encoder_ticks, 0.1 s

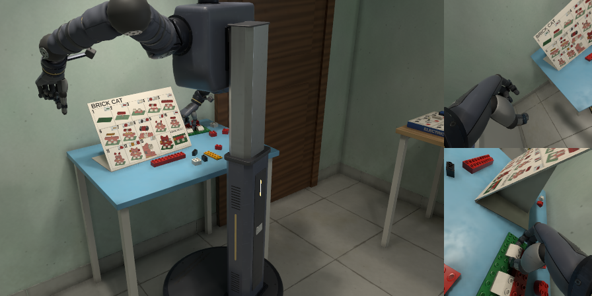R joints 8 40 -16 72 81 -63 -80, 448 -347 26, 0 -1 -100, 41 91 0, 16, tips 16 24 124, 15 64 125, 6 45 63, -10 43 56, -22 42 51. L joints 62 129 -77 131 114 -37 -28, 290 450 373, 0 0 -100, -94 34 0, 31, tips 15 -15 124, 15 -78 125, 6 -43 74, -10 -40 66, -21 -40 59. Torso joints 829. Base. Camera -777 1125 722, 52 -76 -39, -82 -57 -1
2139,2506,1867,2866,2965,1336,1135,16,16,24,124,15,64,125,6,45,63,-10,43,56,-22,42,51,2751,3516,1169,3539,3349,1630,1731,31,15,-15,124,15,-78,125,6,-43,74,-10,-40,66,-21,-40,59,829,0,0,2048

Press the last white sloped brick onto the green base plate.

2138,2505,1867,2864,2965,1336,1134,2,16,30,123,16,58,124,6,45,63,-10,43,56,-21,41,51,2749,3515,1172,3540,3347,1630,1735,31,15,-15,124,15,-78,125,6,-43,74,-10,-40,66,-21,-40,59,829,0,0,2048
